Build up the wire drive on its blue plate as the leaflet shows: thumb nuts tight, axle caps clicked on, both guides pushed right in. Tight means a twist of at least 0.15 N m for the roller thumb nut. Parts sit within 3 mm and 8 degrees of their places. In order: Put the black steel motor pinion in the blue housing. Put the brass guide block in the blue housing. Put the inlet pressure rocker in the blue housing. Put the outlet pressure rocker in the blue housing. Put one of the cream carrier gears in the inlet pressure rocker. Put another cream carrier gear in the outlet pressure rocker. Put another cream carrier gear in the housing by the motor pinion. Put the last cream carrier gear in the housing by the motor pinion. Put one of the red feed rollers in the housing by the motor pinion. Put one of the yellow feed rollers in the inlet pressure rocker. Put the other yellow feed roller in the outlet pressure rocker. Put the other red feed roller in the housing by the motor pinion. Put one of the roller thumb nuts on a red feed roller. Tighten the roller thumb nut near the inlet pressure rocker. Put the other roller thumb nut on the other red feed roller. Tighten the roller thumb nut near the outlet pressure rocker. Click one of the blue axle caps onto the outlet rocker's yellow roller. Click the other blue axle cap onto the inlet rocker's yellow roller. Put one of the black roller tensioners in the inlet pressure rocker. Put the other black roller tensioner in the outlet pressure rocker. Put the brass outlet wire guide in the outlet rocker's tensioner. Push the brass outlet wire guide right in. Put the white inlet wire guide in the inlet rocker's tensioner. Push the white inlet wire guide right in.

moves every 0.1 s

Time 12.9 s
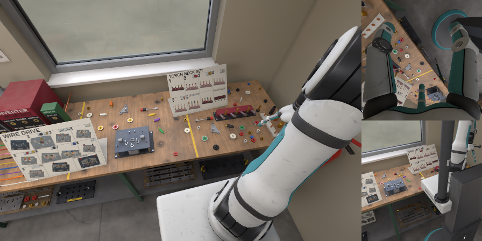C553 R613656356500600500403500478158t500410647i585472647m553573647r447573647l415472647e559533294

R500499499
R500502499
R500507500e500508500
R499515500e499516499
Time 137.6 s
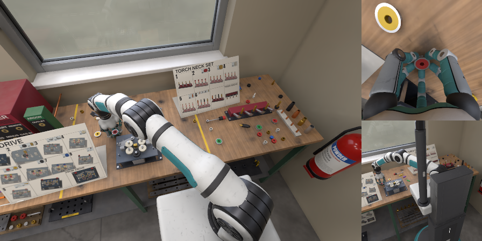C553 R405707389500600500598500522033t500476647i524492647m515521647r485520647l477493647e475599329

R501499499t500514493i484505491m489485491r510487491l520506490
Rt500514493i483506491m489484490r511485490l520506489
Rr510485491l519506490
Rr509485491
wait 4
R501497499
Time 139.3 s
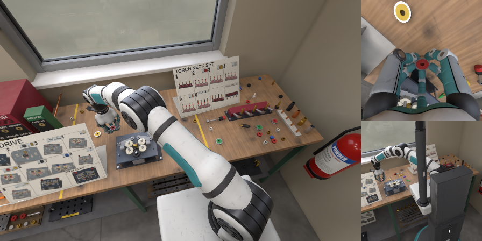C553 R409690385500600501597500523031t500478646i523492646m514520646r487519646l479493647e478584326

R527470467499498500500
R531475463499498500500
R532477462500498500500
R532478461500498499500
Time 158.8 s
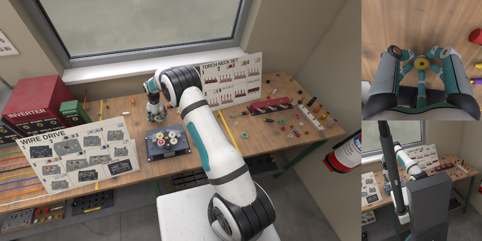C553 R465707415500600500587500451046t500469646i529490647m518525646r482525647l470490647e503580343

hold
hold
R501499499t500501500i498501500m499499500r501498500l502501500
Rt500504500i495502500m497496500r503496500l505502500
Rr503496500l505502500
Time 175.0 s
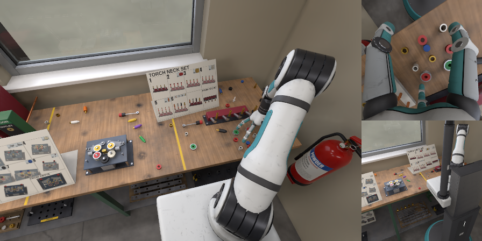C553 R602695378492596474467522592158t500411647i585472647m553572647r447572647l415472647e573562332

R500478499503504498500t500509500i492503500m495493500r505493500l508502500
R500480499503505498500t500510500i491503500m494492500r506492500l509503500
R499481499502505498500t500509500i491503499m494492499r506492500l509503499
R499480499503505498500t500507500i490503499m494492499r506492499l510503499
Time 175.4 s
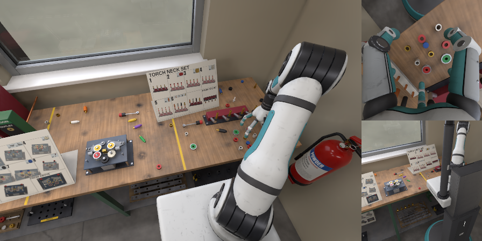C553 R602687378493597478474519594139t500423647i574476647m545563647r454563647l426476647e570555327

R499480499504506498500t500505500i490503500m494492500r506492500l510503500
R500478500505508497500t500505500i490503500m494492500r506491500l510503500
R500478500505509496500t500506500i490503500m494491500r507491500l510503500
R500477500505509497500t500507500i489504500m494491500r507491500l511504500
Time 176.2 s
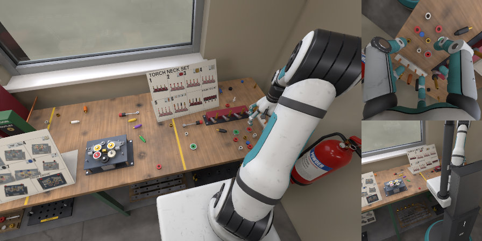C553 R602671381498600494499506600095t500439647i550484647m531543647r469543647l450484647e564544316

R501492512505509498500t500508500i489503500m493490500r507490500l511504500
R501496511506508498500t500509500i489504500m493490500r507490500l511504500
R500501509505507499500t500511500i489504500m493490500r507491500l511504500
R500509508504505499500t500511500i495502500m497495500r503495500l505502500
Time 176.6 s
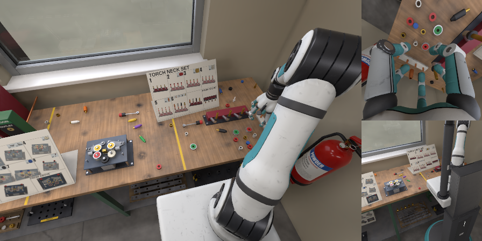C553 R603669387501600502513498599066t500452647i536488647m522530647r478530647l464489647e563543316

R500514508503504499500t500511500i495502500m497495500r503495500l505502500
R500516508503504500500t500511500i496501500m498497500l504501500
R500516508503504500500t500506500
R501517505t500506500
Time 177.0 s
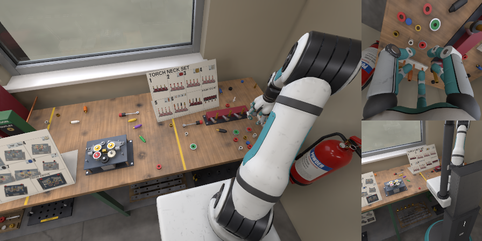C553 R603675390502600506519494598051t500464647i531490647m519526647r481526647l469490647e565546320

R500519503t500503498i495501498m497496498r503496498l505501498
R500520502t500507497i490503496m494492496r506492496l510503496
R500519502t500501500i501500500m500501500r500501500l499500500
R500517501m502503501
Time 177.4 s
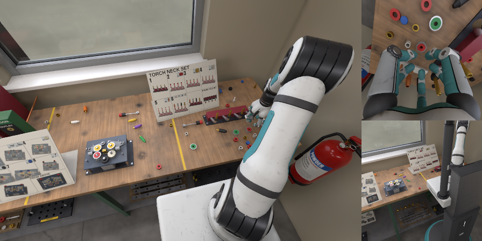C553 R603685393502600506520493598038t500471645i524492644m515521645r485521645l476492644e567551324

R500515500m503504502r497504502
R500513500i502499501l498499501
R500511500
R500511499
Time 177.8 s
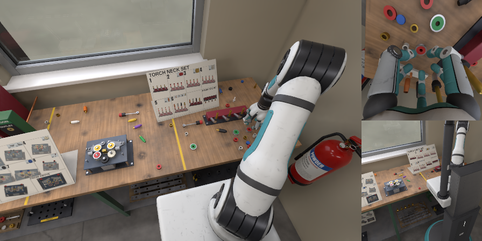C553 R603692393502600507520493598046t500469646i529490647m518525647r482525646l471490647e569555328

R500510499
hold
R499501499
hold
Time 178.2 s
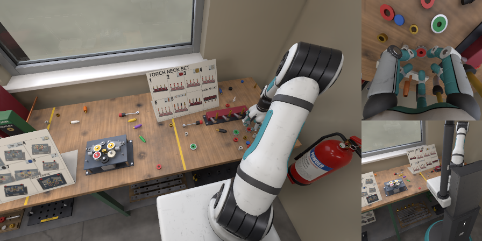C553 R603695393502600507520493598046t500469646i529490647m518525647r482525646l471490647e570556329

hold
R500506499
R500514499
R500520498
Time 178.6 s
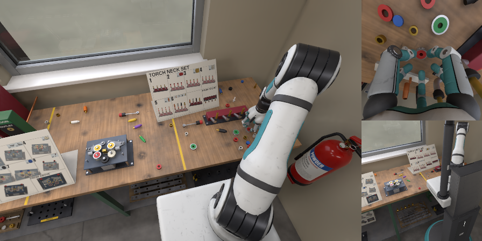C553 R603697393502600507520493598046t500469646i529490647m518525647r482525646l471490647e571558331

R500522498
R500519499
R500513499
R499507498
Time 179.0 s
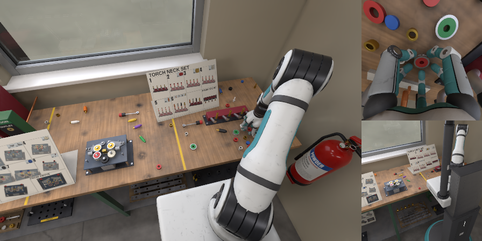C553 R603706393502600507520493598046t500469646i529490647m518525647r482525646l471490647e572563334

hold
hold
Rt500503500i497501500m498497500r502497500l503501500
Rt500504500i495502500m497496500r503496500l505502500
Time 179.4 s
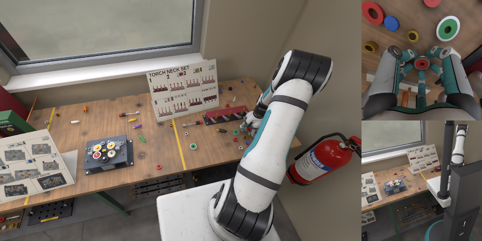C553 R603707393502600507520493598043t500470646i528491647m517524647r483523647l472491647e573563334

Rt500504500m497496500r503496500
Rt500504500i495502500m497496500r503496500l505502500
Rt500504500i495502500m497496500r503496500l505502500
Rt500504500i495502500m499499500r500499500l505502500
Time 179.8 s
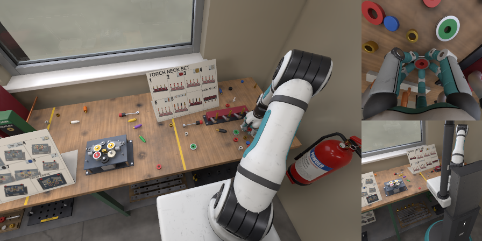C553 R603707393502600507520493598034t500475647i523492647m515520647r485520647l476492648e573563334

Rt500501500i499500499m499499499r501499499l502500499
Rt500504498i492502496m494493496r505493496l508503496
Rt500509495i486505492m490487492r510487492l515505492
Rt500512494i481506490m488483490r512483490l519506490
Rm488484490r512485490
Ri483506491
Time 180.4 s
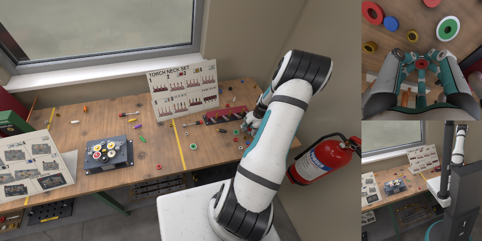C553 R603707393502600507520493598031t500476646i522493646m514519646r486519646l477493647e573564334

Rm488486491
Rr511486491
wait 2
R500486500
R500471500
R499457499
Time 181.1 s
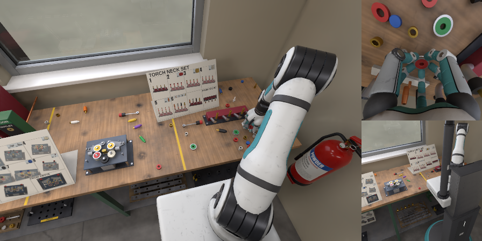C553 R603701393502600507520493598031t500476646i522493646m514519646r486519646l477493647e571560331

R498450498500499500500
R494446497500498500500
R488448496499497500500
R478453494499496500500
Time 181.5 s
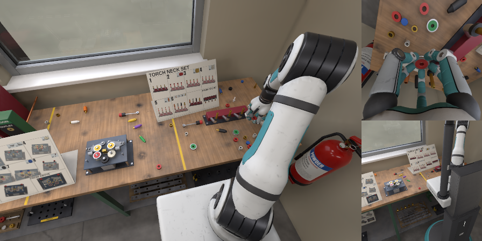C553 R600679392502600507517493598031t500476646i522493646m514519646r486519646l477493647e564547321

R468460491499496500500
R459470489499497500500
R453481487500497500500
R449491486500496500500
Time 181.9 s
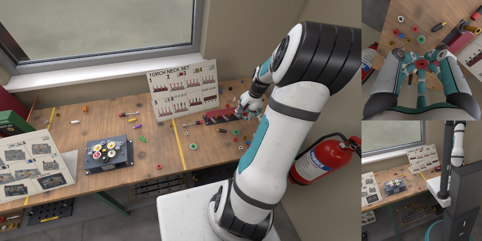C553 R580665387503600507511493599031t500476646i522493646m514519646r486519646l477493647e554538311

R448497485499496501500
R449500486499497501500
R449501486500497501500
R449501485500496501500
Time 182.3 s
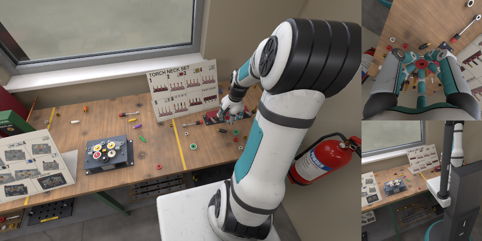C553 R560665382502600506507494600031t500476646i522493646m514519646r486519646l477493647e545534305

R449501485499496500500
R448501486499496500500
R448501486500497501500r512486491l519505489
R449501485500497501500
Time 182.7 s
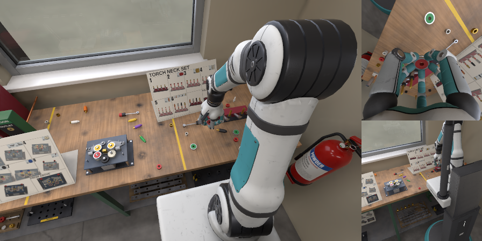C553 R534666375502600505501495600031t500476646i522493646m514519646r486519646l478493646e538532300

R449501486500496501500
R449501486499496501500
R449501486499497501500
R449501487500497501500
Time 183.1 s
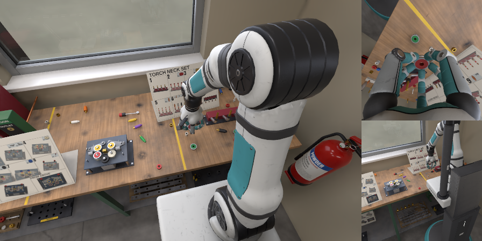C553 R511667370502600505495495600031t500476646i522493646m514519646r486519646l478493646e532532298

R449501487500496502500
R449501486499496502500
R449501486499497501500
R449501487500497501500
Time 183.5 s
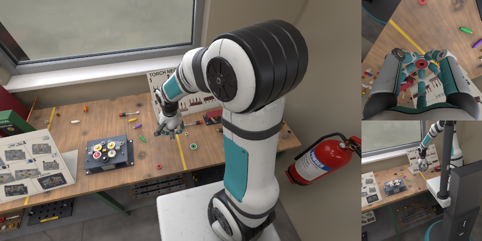C553 R488668364502600504490496599031t500476646i522493646m514519646r486519646l478493646e525533299

R449501487500496501500
R449501486499496501500
R449501486499497501500
R449501487500497501500
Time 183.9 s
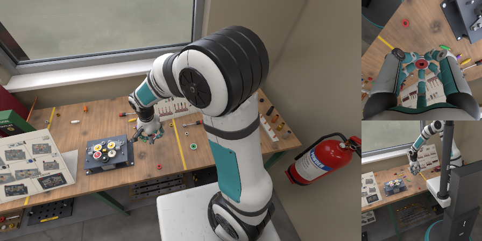C553 R465669358502600504484496599031t500476646i522493646m514519646r486519646l478493646e515536300

R449501487500496501500
R449500486499496502500
R449500486499497501500
R449502487500497501500
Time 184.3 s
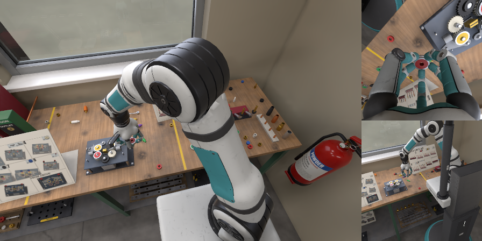C553 R442670352501600504479497598031t500476646i522493646m514519646r486519646l478493646e504540301

R450503486500496501500
R452505486500496501500
R455508487499497501500
R466513491499497501500
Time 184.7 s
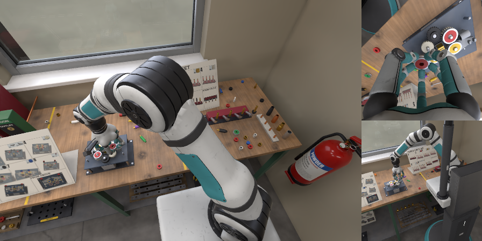C553 R421673347501600503474497597031t500476646i522493646m514519646r486519646l478493646e492548302

R480514494500498501500
R493508497
R499501499
R502499499
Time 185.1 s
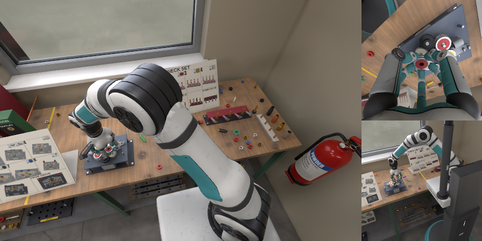C553 R417677346500600503473497596031t500476646i522493646m514519646r486519646l478493646e487552303

hold
R501499499
R501500499
R502502499
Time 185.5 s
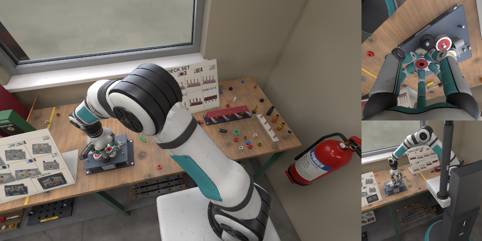C553 R417677346500600503473497596031t500476646i522493646m514519646r486519646l478493646e487552303

R502503499500500501500t500512494i483507491m488486491r512487492l518505490
R502503499
R502502499
R501503500
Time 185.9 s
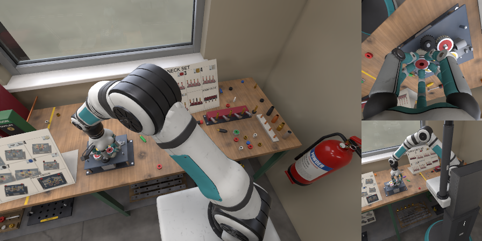C553 R418679346499600503473497596031t500477646i522493646m514519646r486519646l478493646e487552303

R501503500
R501503499
R501503499
R501504499t500509496i487505494m491489494r509489494l514504493
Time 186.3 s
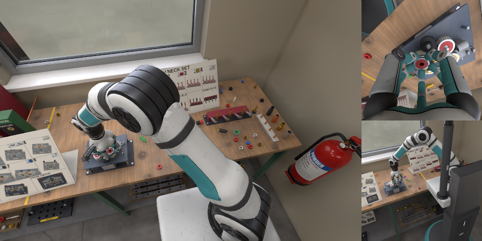C553 R417681346499600503473497596031t500477646i522493646m514519646r486519646l478493646e486553304

Rt500503499i496502498m497496498r503496498l505501498
Rt500499500i501500500m500500499r500501500l499500500
Rm500501500
Rt500499500r500501500
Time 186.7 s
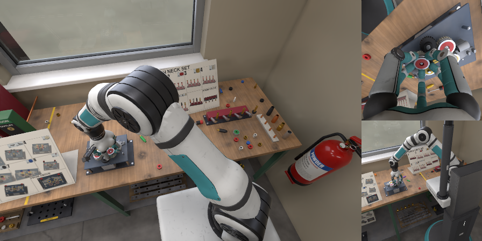C553 R417682346499600503473497596035t500475646i524492647m515521647r485521647l476493647e486554304

Ri500500499m500501500l500500499
Rt500497499i502499499m501502499r499502499l498499499
Ri503499499
Rt500498500i503499500m502502500r498502500l497499500
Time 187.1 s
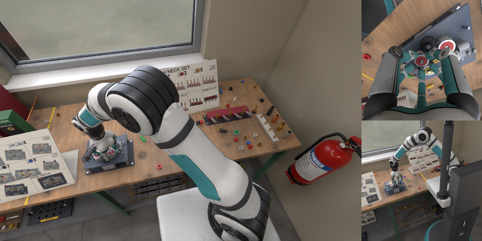C553 R417682346499600503473497596038t500473645i525492646m516522646r485522646l475492646e486554304

Rt500499501i502499501l498499501
hold
hold
Ri501500500
hold
Rt500499500
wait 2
R503499500
hold
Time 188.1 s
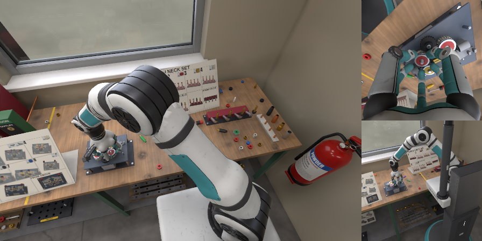C553 R418682346499600503473497596041t500471646i528491646m517523647r483523647l472491647e486554304

hold
hold
R503489500t500503500i497501500m498497500r502497500l504501500
R507481502t500501500i498501499m499498499r502498499l503501499
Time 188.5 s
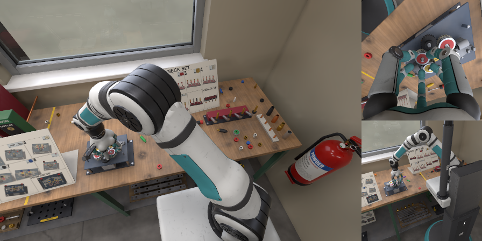C553 R419679346499600503473497596039t500472646i527491646m516522647r484522647l474492647e487553304

R519484510t500505498i492502497m495493497r505493497l508503497
R532494518t500502500i498500500m499499500r501499500l502501500
R538502522499501500500t500502499i498501499m498498499r502498499l503501499
R539507522t500506498i493503497m495494497r505493497l508502497
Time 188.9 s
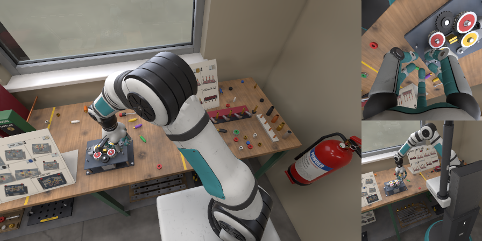C553 R432678354499600502474498596031t500475645i523493645m514519645r487518645l478493645e493548306

R539510522t500500501i501500501m501501501r499501501l498499501
R539511522499501499500t500501500i498501500m499498499r501498499l503501499
R539511522t500497502i504498503m503504503r496505503l495498503
R538511522m502503502
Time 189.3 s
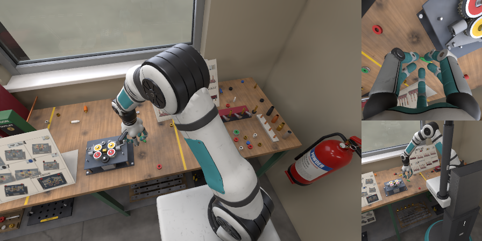C553 R449683364499600501475499597030t500476646i522493646m513518646r487518646l479493646e499548312

R535510519499500500500r498503502
R528508515l498500500
R516504509
hold
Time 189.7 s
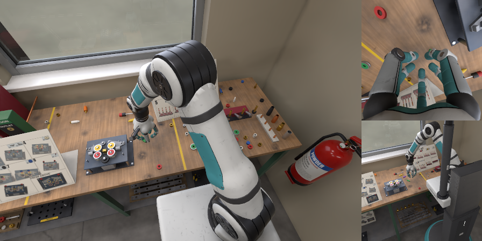C553 R458686370499600500475500597034t500475647i523492647m515520647r486520647l477493647e503549316

R502499499
hold
R501499499500501500500 B500499500
B500493500
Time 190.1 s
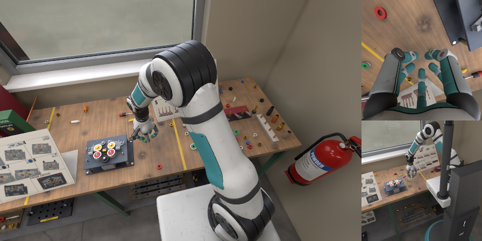C553 R458686370500600500475500597034t500475647i523492647m515520647r486520647l476493646e503549316

B500481499
B499468499
B499457499
B499448499
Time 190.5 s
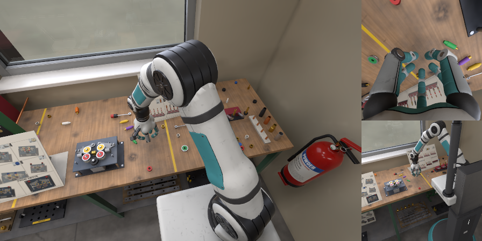C553 R459686370500600500476500597034t500475647i523492647m515520647r486520647l476493646e501549316

B499442499
B499439499
B499439498
B499443498
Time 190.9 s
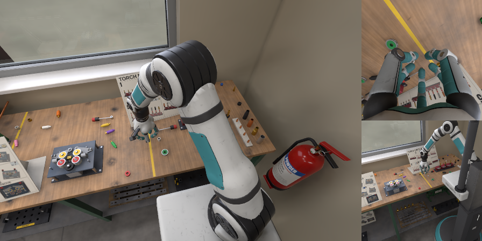C553 R458686370500600500475500597034t500475647i523492647m515520647r486520647l476493646e503549316

B499449499
B499458499
B499469499
B500481500
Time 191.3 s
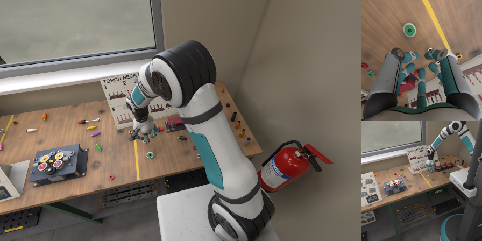C553 R457686369499600500475500597034t500475647i523492647m515520647r486520647l476493646e500549316

hold
hold
hold
hold
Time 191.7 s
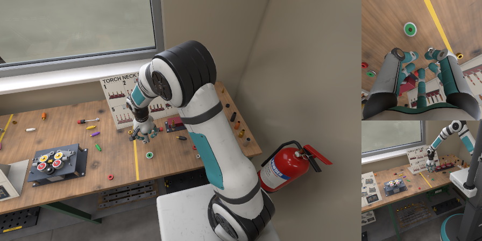C553 R458686370500600500475500597034t500475647i523492647m515520647r486520647l476493646e503549316

hold
R505486502
R509474507
R519471517
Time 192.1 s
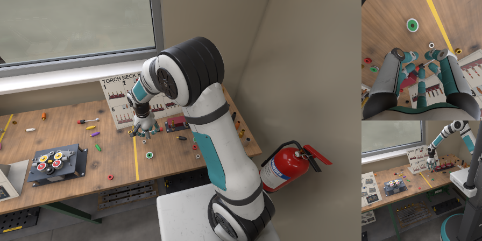C553 R461679372499600500475500597034t500475647i524492647m515520647r486520647l476493646e506546315

R529474527
R536482533
R539490536
R539496537
